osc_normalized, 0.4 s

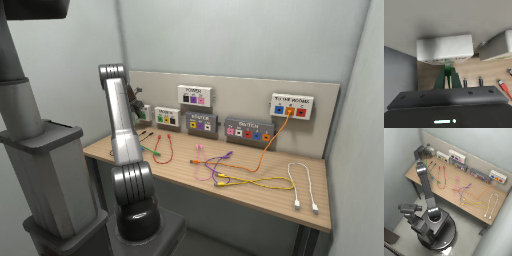R 645 471 92, 46 1 -89, 0 -100 -1, 13. Base. Camera -346 -432 555, 81 43 -39, 46 -89 -2

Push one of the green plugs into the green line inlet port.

[0.016, 0.001, -0.001, 0.000, 0.000, 0.000, 1.00, -0.002, 0.000, 0.001]
